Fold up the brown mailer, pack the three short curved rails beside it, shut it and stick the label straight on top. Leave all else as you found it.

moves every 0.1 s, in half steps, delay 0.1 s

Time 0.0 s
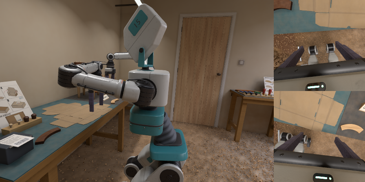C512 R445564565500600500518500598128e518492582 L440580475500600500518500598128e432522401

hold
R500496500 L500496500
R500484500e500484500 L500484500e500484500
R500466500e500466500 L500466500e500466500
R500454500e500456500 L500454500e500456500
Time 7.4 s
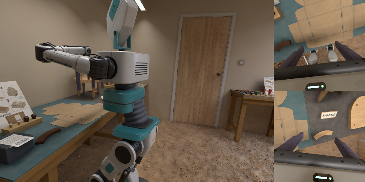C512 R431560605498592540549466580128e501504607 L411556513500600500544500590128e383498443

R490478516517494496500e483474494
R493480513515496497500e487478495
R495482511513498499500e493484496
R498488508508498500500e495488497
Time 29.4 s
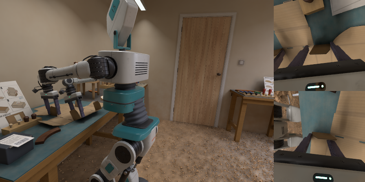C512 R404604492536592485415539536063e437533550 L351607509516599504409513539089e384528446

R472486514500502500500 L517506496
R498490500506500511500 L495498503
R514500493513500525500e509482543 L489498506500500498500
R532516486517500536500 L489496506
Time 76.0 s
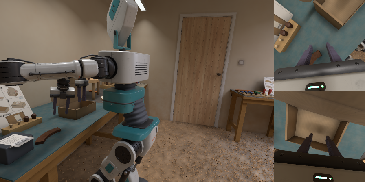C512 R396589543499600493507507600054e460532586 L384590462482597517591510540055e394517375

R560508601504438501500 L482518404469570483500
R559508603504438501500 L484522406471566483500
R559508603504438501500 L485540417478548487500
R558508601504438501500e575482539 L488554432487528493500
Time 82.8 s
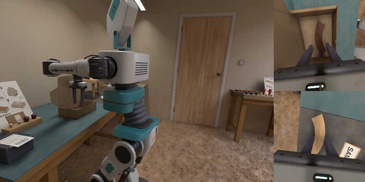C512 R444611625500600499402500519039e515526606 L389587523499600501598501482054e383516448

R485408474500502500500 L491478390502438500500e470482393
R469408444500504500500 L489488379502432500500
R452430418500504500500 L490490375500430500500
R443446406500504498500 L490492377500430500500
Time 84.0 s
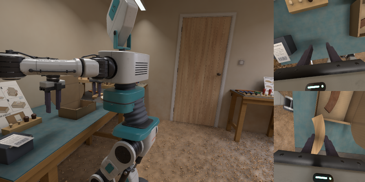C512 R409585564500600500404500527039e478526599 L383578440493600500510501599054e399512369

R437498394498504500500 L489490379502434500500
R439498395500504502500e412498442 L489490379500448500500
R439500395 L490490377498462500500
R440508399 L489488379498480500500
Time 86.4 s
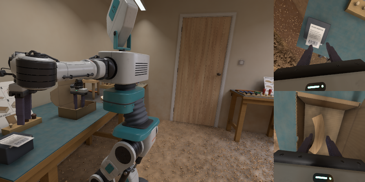C512 R390598530500600500405500531054e450534575 L380574401493600498474500596054e436513347

R524410520500504500500
R545434536500508500500e533468546
R566458553500510498500 Le502500500
R581474563500510498500
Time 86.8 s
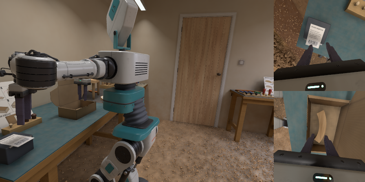C512 R399583537499600500407499536040e457527585 L380574401493600498474500596054e436513347

R584478565498508498500
R584478565498508498500
R583480563500510498500
R583480563500508498500
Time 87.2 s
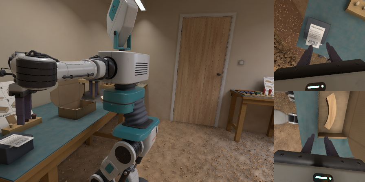C512 R418578552498600500409499542040e476526599 L380574401493600498474500596054e436513347

R584478565
R565482551498502498500
R530492523500502498500
hold
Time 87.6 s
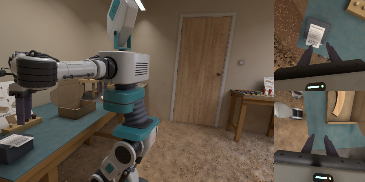C512 R431574562499600499410499544040e491524605 L380574401493600498474500596054e436513347

hold
hold
hold
hold
R498500502
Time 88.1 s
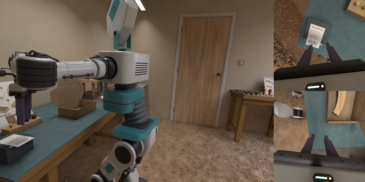C512 R431574562499600500410499544040e491524605 L380574401493600498474500596054e436513347

hold
hold
hold
B499500498
B498500493
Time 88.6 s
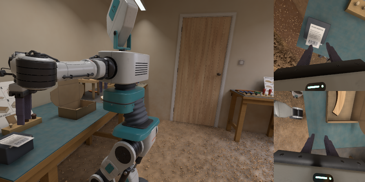C512 R431574563499600500410499545040e491524604 L380574401493600498474500597054e435513347

B497500486
B497500478
B496500470
L500500502 B494500462
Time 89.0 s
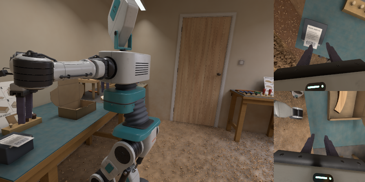C512 R437574565499600500413499549040e501524604 L378574406493600498479500598054e429513350

R502500500 B493500455
B492501449
B491501444
B490500439
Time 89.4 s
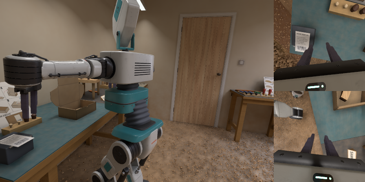C512 R457574571499600500422499563040e525524599 L372574425493600499496500600054e414513360

R502500500 L500500500 B489500434
L500500502 B489501429
B489501426
B488501424
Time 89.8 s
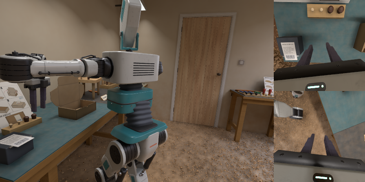C512 R484574575499600500438499578040e557524587 L369574450493600501517500598054e396513378

B487501421
B487501420
B487501420
B488501420
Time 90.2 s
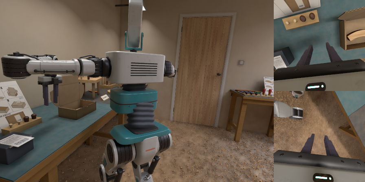C512 R511574572499600500456499590040e588524564 L372574475494600502538500592054e381513402

B488501420
R500500500498502500500 B488501422
B488501425
B488501428
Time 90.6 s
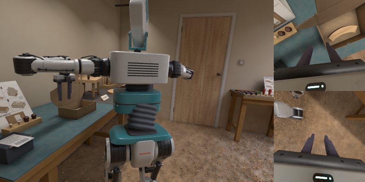C512 R543574560499600500484500599040e613524536 L383574505494600504562500578054e372513429

B489500432
B490500436
B491501441
B492501447
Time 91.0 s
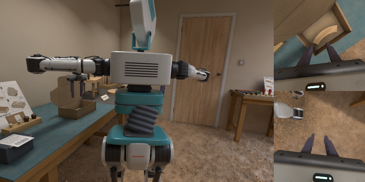C512 R562574547499600500502500600040e628524508 L395574522495600505575501566054e370513451

B493500454
B494500460
B495500467
R498500502 L498500498 B496500474
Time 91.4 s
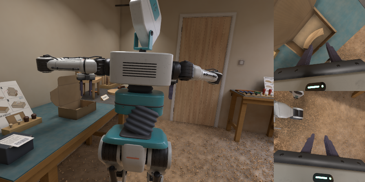C512 R575574536499600500515500599040e634524489 L405574534496600505584501555054e371513466

Re500492502 B497500482
R500500500500498500500 B498500490
R500500500 L498502500
B503500499
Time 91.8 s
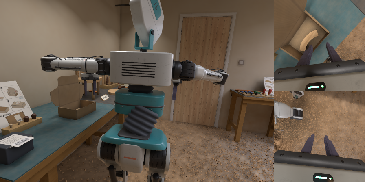C512 R578574531499600500519500598040e635523484 L409574537496600506586500551054e372513470

B508500500
B513500500
B518500500
B523500499
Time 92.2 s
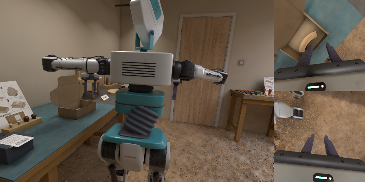C512 R580574536499600500519500598040e636523489 L410574542496600506586500551054e373513475

B527500499
B531500499
B536500499
B540500499
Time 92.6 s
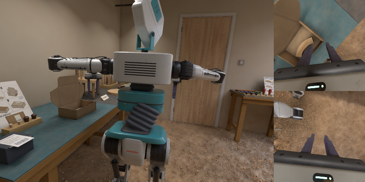C512 R582574550499600500520500598040e639523502 L413574556496600506586500551054e376513489

B544500499
B547500499
B551500498
B555500498
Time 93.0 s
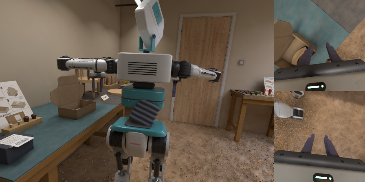C512 R587574570499600500520500598040e643523522 L418574577496600506586500550054e380513510

B558500498
B560500499
B563500499
B565500498
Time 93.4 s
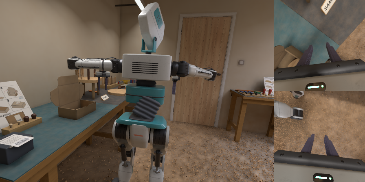C512 R593574596499600500520500598040e649523548 L423574604496600506587500550054e386513537

B567500498
B569500498
B571499498
B572499498
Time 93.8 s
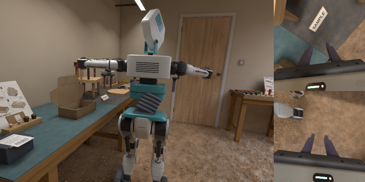C512 R599574622499600500521500598040e656523578 L430574631496600506587500549054e392513568

B572500498
B572500498
B572500498
B572500498
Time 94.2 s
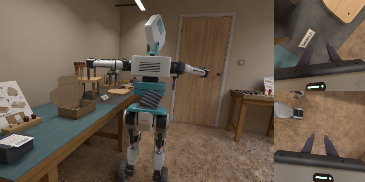C512 R607574658499600500522500598040e663523609 L438574667496600506587500549054e399513601

B572500498
B571500498
B569500498
B568500499
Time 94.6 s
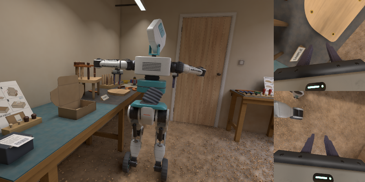C512 R614574685499600500522500598040e670523639 L445574695496600506588500548054e407513633

B566500499
B564500498
B562500498
B559500498
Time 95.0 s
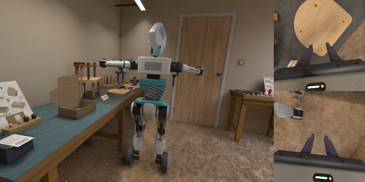C512 R621574713499600500523500597040e677523667 L452574725496600506588500548054e413513662

B556500499
B552500499
B549500499
B545500498
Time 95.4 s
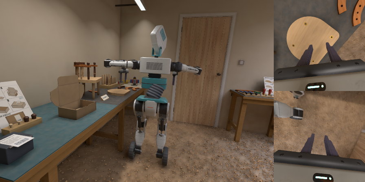C512 R627574737499600500523500597040e682523690 L458574749496600506588500547054e419513686

B542500499
B538500499
B533500499
B528500499
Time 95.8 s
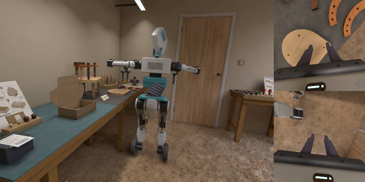C512 R632574756499600500523500597040e686523706 L463574769496600506588500547054e423513703

B524500499
B520500500
B515500500
B510500500
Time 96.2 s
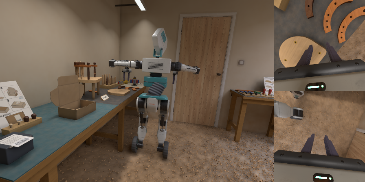C512 R634574765499600500524500597040e689523715 L465574778496600506588500547054e425513712

B505500500
hold
hold
L446500492502484502500
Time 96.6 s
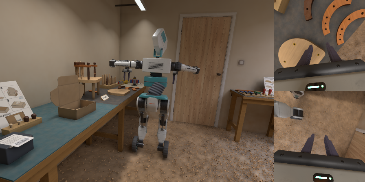C512 R634574766499600500524500597040e689523716 L465574779496600506588500547054e425513713

L392500487505468503500
L374498477505464503500e507504413
L375498473505464505500e508506424
L378500467507464506500e513504429
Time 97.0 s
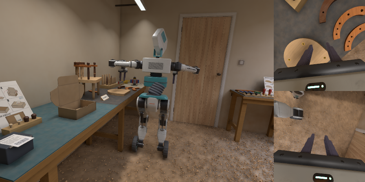C512 R634574765499600500524500597040e689523716 L440574774492599508573500568054e427513696

L380500460505464507500e514502437
L383500452502468509500e514498444
L387502445500474510500e515498448
L393506436500478510500e519502451
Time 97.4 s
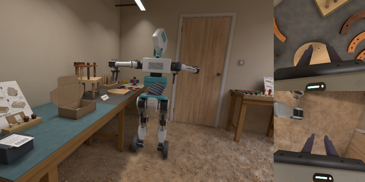C512 R634574766499600500524500597040e689523716 L414574763485599508554502584054e430513683

L399510427500480510500
L400514423497480512500
L400516425497480512500
Re500498500 L398520431496484509500e510504482
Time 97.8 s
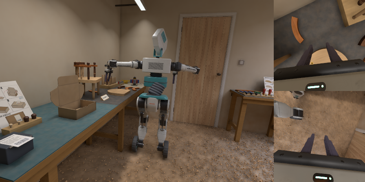C512 R634574766499600500524500597040e689523716 L391577746477597504540506591054e434513674

L395526438496488507500e503508495
L396542449495494505500e493508515
L401558458491502504500e488516528
L412578471
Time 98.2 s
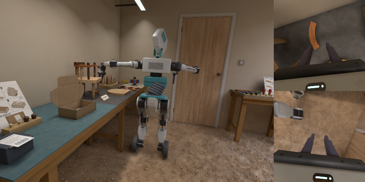C512 R634574766499600500524500597040e689523716 L371585735474597499535511593054e433516676

L430586483495502503500
L460556493
hold
hold
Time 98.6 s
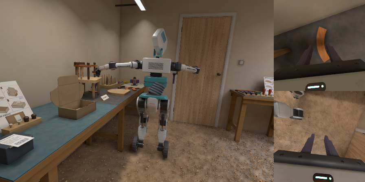C512 R634574766499600500524500597040e689523716 L358599730473596496536514592054e431519683

hold
hold
hold
L502500502
hold
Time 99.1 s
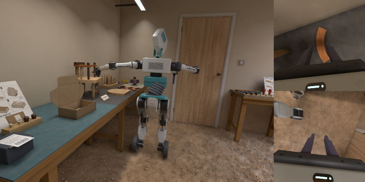C512 R634574766499600500524500597040e689523716 L359599731472596496536514592054e431519682

hold
L500500502
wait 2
L501530496501500494500
L502556492502500492500
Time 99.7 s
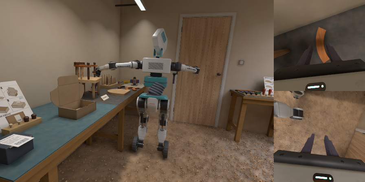C512 R634574766499600500524500597040e689523716 L359599731473596496536514592054e430520683

L503554495501500494500
L503536497500500498460
L500518500500500500460
L500506500500500500460
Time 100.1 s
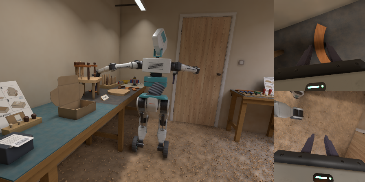C512 R634574766499600500524500597040e689523716 L359610730476597497537512592054e430524685

hold
L500500500
L500500500500500500460
L500496500
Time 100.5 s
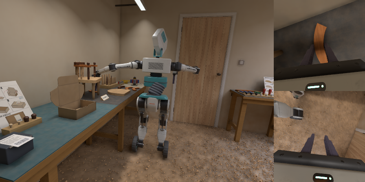C512 R634574766499600500524500597040e689523716 L359610730476597497537512592040e430524685

L504474501
L510448502
L527418506
L548398513500498500500e512468462
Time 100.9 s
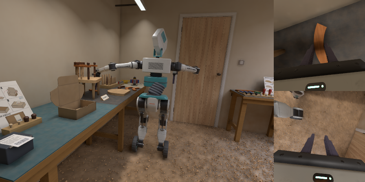C512 R634574766499600500524500597040e689523716 L361602731476597497537512592040e431519681

L575404524504498501500e515470458
L593422534506498499500e517476461
L603442545507500497500e512484474
L609458556507504495500e505490489
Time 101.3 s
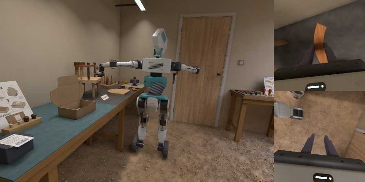C512 R634574766499600500524500597040e689523716 L378582737475597500536509593040e435513673

L606470568504512493500e494496509
L602476575502518490500e486502528
L603480582503522488500e479500540
L603484582502522490500e479502551
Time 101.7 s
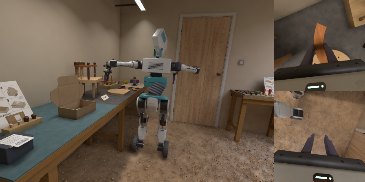C512 R634574766499600500524500597040e689523716 L401575753480598505545505589040e432513678

L604488578502522490500e478502553
L609492571502526490500e481502557
L614494558500532492500e483502558
L618492548495536493500e484500564
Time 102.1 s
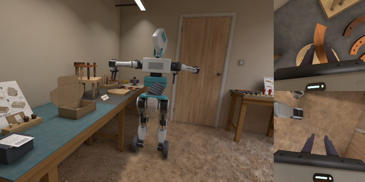C512 R634574766499600500524500597040e689523716 L428573771489599509565500576040e428513690

L622494541495536495500e487498571
L625496535495536495500e489498577
L627498530495538493500e494498585
L625498529495540493500e500498592
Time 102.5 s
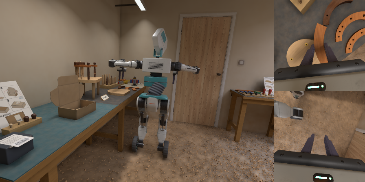C512 R634574766499600500524500597040e689522716 L453572778494600507581501558040e425513708

L625498527497542495500e507498602
L626500525498544498500
L626500521498546500500
L629500520498548498500
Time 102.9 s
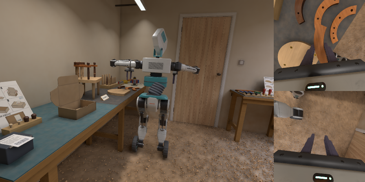C512 R634574766499600500524500597040e689522716 L484571785498600506597501524040e429512733

L629500518498548498500
L620498514498542498500
L572498507500526498500
L522500501
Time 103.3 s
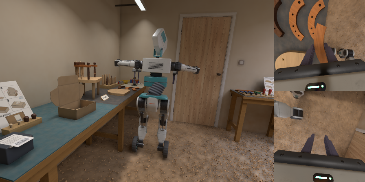C512 R635574766499600500524500597040e689522716 L507571788500600505600500495040e440512755

hold
hold
hold
hold
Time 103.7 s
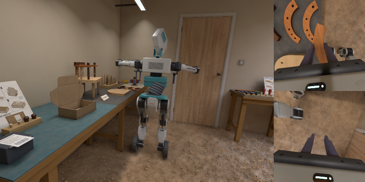C512 R634574766499600500524500597040e689522716 L508571788501600505600500493040e439512754

B499500500
B496500501
B491500501
L500498500 B485500502
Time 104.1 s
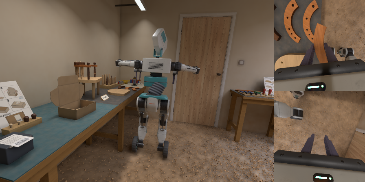C512 R634574763499600500523500597040e688522714 L507572785501600505600500494040e439512752

B480500503
B475500504
B471500504
B466500504
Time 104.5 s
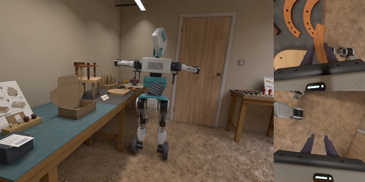C512 R630574754499600500522500597040e686522705 L504571775501600505600500495040e435512740

B462500505
B458500506
B454499507
B450499507
